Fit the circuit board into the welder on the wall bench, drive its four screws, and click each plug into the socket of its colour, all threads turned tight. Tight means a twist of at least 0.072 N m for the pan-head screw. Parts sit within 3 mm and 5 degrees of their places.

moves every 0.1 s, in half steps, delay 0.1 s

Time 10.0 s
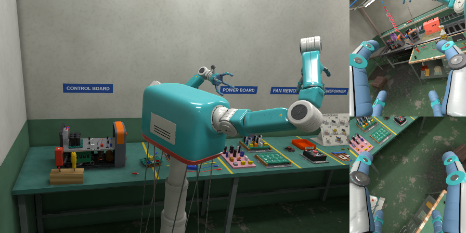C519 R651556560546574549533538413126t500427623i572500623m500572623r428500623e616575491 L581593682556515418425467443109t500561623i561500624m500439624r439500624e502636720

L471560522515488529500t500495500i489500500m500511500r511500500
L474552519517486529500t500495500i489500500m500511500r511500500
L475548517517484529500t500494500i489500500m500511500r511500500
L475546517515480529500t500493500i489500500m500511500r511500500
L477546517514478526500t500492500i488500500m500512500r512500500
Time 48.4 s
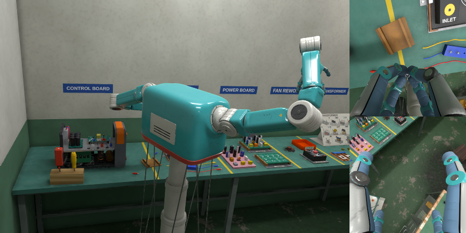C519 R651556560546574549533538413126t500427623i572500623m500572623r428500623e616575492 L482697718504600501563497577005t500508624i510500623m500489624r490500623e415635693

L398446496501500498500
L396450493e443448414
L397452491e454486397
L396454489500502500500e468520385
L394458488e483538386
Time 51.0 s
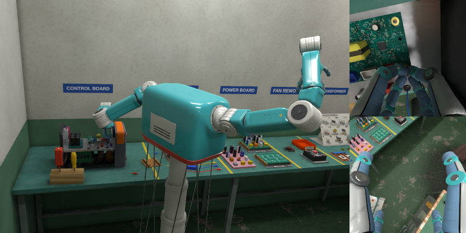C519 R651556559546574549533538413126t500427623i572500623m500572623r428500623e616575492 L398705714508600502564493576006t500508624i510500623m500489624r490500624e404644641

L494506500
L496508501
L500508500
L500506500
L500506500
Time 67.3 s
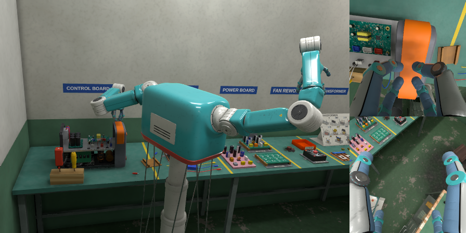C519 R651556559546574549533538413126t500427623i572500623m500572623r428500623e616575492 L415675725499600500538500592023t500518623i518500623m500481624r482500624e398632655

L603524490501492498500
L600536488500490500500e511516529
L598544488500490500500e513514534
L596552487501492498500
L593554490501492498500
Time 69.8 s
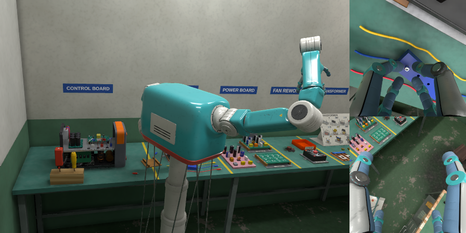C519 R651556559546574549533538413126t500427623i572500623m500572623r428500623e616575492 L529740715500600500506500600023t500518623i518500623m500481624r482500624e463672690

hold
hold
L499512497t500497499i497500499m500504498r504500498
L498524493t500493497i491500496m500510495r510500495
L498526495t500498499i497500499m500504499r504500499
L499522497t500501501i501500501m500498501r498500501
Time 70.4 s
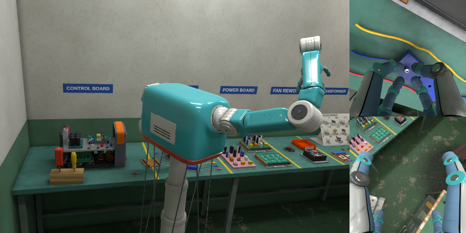C519 R651556560546574549533538413126t500427623i572500623m500572623r428500623e616575492 L529743715500600500506500600017t500515622i516500622m500485622r486500622e463672689

L500512500
Lt500502501
Li502500501m500498501r497500501
Lt500503501
L498500499t500498501i498500501m500502501r502500501
Lt500497501i497500501m500503501r503500501
L498500499t500496501i496500501m500504501r504500501
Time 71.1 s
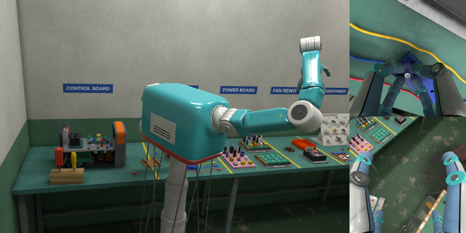C519 R651556559546574549533538413126t500427623i572500623m500572623r428500623e616575492 L529746714500600500506500600017t500515623i515500623m500485623r485500623e464673689

L498500499t500495500i495500500m500505500r505500500
Lt500494500i494500500m500505500r505500500
Lt500494500i494500500m500506500r506500500
Lt500499500i496500500m500501500r506500500
Lt500497498i495500497m500505497r505500497
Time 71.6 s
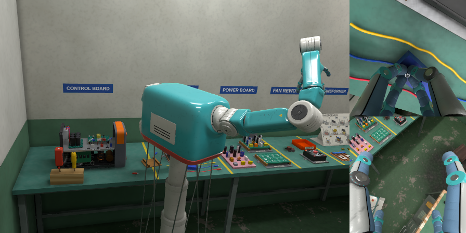C519 R651556559546574549533538413126t500427623i572500623m500572623r428500623e616575492 L529745714500600500506500600006t500509624i510500624m500489624r490500624e464673689

Lt500495497i494500496m500507496r505500496
Lm500506496
hold
L496498499t500497498m500505498
L496484499i496500498m500504498r504500498
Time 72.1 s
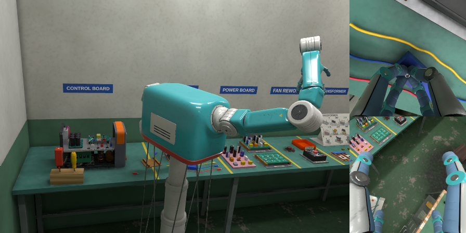C519 R651556559546574549533538413126t500427623i572500623m500572623r428500623e616575492 L529745715500600500506500600005t500508624i509500623m500490623r491500623e464673689

L494464500r503500498
L477444500t500498499r503500499
L455432501i497500499m500503499
L435430505r503500499
L419432507501500498500
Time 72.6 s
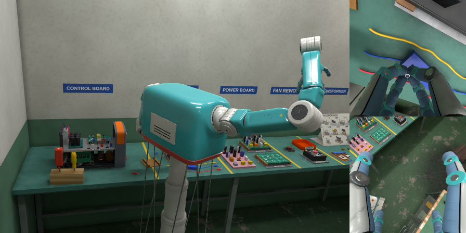C519 R651556560546574549533538413126t500427623i572500623m500572623r428500623e616575492 L524735715500600500506500600006t500509623i509500624m500490623r490500623e456670690

L407438510501498498500i497500498
L406442509501496498500r502500499
L404444508499492497500e413458482
L404444507498486499500
L404442507500480500500
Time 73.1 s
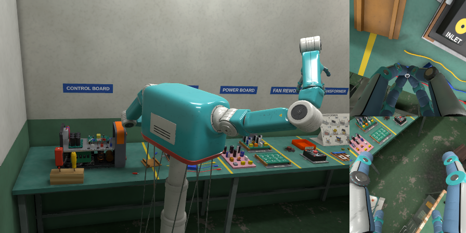C519 R651556560546574549533538413126t500427623i572500623m500572623r428500623e616575492 L500719717502600501503499600006t500509623i510500623m500489624r490500623e432660689

L406440507501476498500
L407440505499474497500
L408438503499474497500
L408438503501474498500
L408436502500474500500
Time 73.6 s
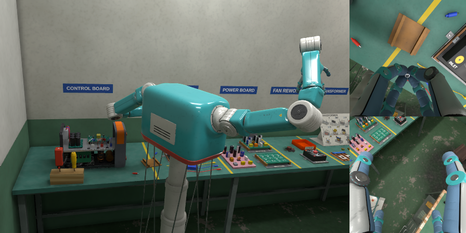C519 R651556559546574549533538413126t500427623i572500623m500572623r428500623e616575492 L474703718504600501481500598006t500509623i510500623m500489624r490500623e411645679

L408436503498474499500
L408440503499474497500e466462441
L405442505501472498500e471468439
L405444505500472500500
L402448508498474499500
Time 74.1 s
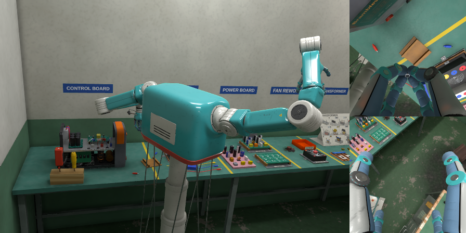C519 R651556559546574549533538413126t500427623i572500623m500572623r428500623e616575492 L449686719505600502457501590006t500509623i510500623m500489624r490500623e400633662

L399452509499474497500e495500454
L399460511499474497500e501510462
L396468512498474499500
L393480515498474499500
L394492518499474497500
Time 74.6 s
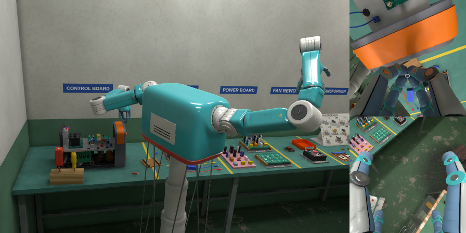C519 R651556559546574549533538413126t500427623i572500623m500572623r428500623e616575492 L422675721507600502436503577006t500509623i510500623m500489624r490500623e397629651

L396514523498474499500t500498499i498499499
L406534526498474499500
L425560527498474499500
L444580527500476500500r503499498
L470592525500482500500
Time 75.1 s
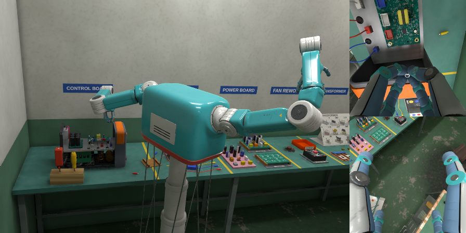C519 R651556559546574549533538413126t500427623i572500623m500572623r428500623e616575492 L396681727509600502419506559006t500509623i510500623m500489624r490500623e397629654

L490592522500486500500e526548528
L503574516e524542521
L507552509499496502500
L505530504
L504514501
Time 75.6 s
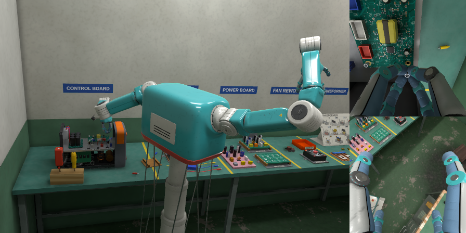C519 R651556560546574549533538413126t500427623i572500623m500572623r428500623e616575492 L392703732509600502413507549006t500509623i510500623m500489624r490500623e403639661

L502504501
hold
Lr502499499
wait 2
L496500499
L494502498
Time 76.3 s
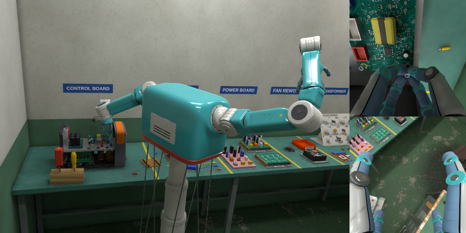C519 R651556559546574549533538413126t500427623i572500623m500572623r428500623e616575492 L393705733508600502413506549006t500509623i510500623m500489624r490500623e403640661

L494502498
L496504499
L498506499
L500506500
hold
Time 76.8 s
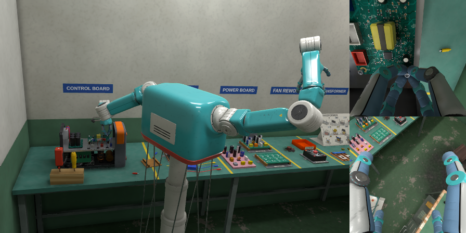C519 R651556559546574549533538413126t500427623i572500623m500572623r428500623e616575492 L392707732509600502413506549006t500509623i510500623m500489624r490500623e403641662

L502500501
hold
hold
hold
Lt500499500i499500500m500502499r501500500
Lt500501500i499500500m500501500r501500500
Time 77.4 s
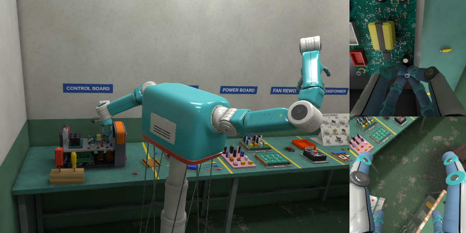C519 R651556559546574549533538413126t500427623i572500623m500572623r428500623e616575492 L392707732509600502413506549006t500509623i510500623m500489624r490500623e404641662

Lt500501500i502500500m500498500r498500500
Lt500503500i503500500m500497500r497500500
Lt500503500i503500500m500496500r496500500
Lt500503500i502500500m500498500r498500500
hold
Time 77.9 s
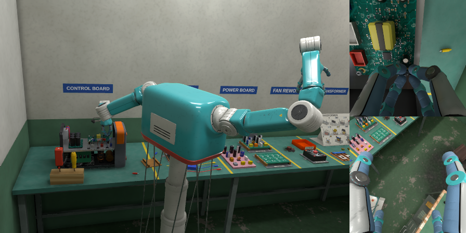C519 R651556559546574549533538413126t500427623i572500623m500572623r428500623e616575492 L392707732509600502413506549011t500512624i513500624m500487624r488500623e404641662

hold
Lt500500499
Lm500501499
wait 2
L499484497t500504500i504500499m500496500r496500500
L494466492503500499500t500513500i513500499m500487500r487500500
L485452476506498500500t500520500i520500500m500479500r479500500
L474446459510494501500t500518500i519500500m500481500r481500500
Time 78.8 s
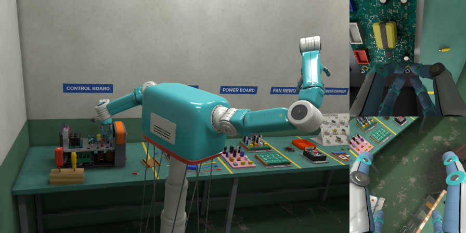C519 R651556560546574549533538413126t500427623i572500623m500572623r428500623e616575492 L392704732509600503413506549021t500518623i517500623m500483623r483500623e403640660

L466446446518488504500
L464448441524484504500i506500500e503508401
L462454438528482506500e525536399
L463462436527480507500e541550406
L459466428526478509500e553554415
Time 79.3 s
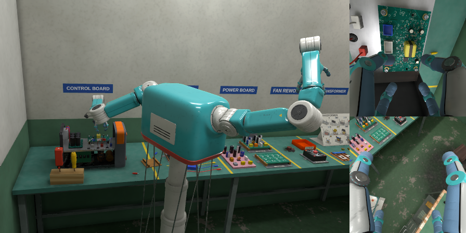C519 R651556559546574549533538413126t500427623i572500623m500572623r428500623e616575492 L383690718504598521408495539058t500536623i535500623m500465623r464500623e402639638

L455472423525476509500e559550423
L452480415518476509500e556538433
L450486412513474507500e545518438
L447494409507474505500e532504446
L447500411499476502500e527508467
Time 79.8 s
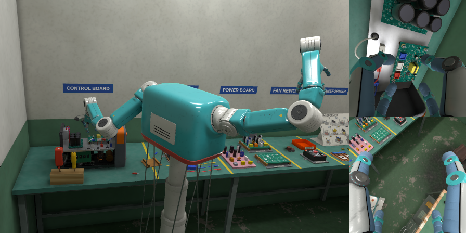C519 R651556559546574549533538413126t500427623i572500623m500572623r428500623e616575492 L370684697489591539403482515058t500536623i535500623m500464623r464500623e416650617

L447504411491476497500e512502483
L448506414482474491500e497488490
L449508416479476488500e485488505
L453508424476478485500e478486514
L457508430474480484500e469474515
